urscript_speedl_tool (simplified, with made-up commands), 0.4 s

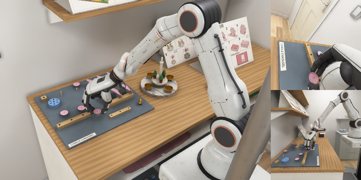R -147 831 938, -4 100 0, -100 -4 8, 31, tips 21 40 177, 34 93 178, 9 91 178, -14 58 84, -30 58 76. Base. Camera 898, 2 60 80, 100 -4 0

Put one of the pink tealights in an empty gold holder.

speedl(in_tool([-0.228, -0.062, -0.068, 0.00, 0.00, 0.00]), a=5)
rq_move(226)
set_thumb([0.001, 0.004, -0.001])
set_index([0.000, 0.000, 0.000])
set_middle([0.000, 0.000, 0.000])
set_ring([-0.002, 0.004, -0.008])
set_little([-0.002, 0.003, -0.008])
set_base([0.000, 0.000, 0.000])
